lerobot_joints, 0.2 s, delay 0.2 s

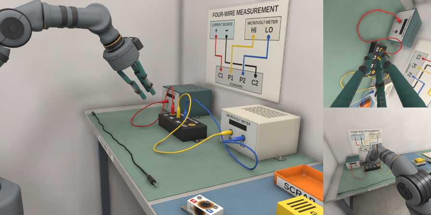R joints -76 99 31 60 -12 60 20, 647 -62 139, 57 -19 -80, 74 54 41, 26. Torso joints 554. Base. Camera -175 -633 333, 82 51 -24, 53 -85 0
{"j1.pos": -76.2, "j2.pos": 99.0, "j3.pos": 31.3, "j4.pos": 60.3, "j5.pos": -12.4, "j6.pos": 60.2, "j7.pos": 19.9, "grip.pos": 21, "t1.pos": 553.6, "forward.pos": 0.0, "left.pos": 0.0, "turn_left.pos": 0.0}

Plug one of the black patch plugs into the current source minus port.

{"j1.pos": -82.0, "j2.pos": 104.2, "j3.pos": 34.5, "j4.pos": 61.7, "j5.pos": 9.3, "j6.pos": 66.3, "j7.pos": -0.5, "grip.pos": 21, "t1.pos": 553.7, "forward.pos": -0.1, "left.pos": 0.0, "turn_left.pos": 0.0}
